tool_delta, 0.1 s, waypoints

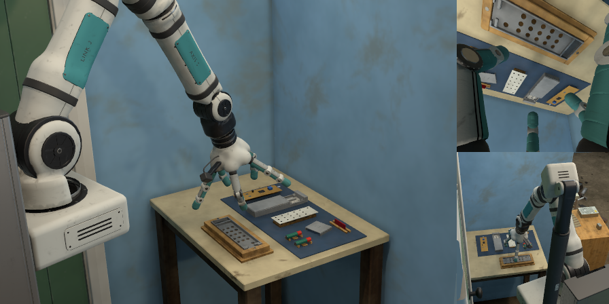R 2 700 1543, 23 95 23, -4 -23 97, 100, tips 0 -60 147, 113 -37 129, 34 46 146, -34 46 146, -113 -36 129. Camera 828, -2 36 93, 100 4 0

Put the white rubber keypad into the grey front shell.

R413543545500495462469t500513500i500501500m489485500r511485500l500500500
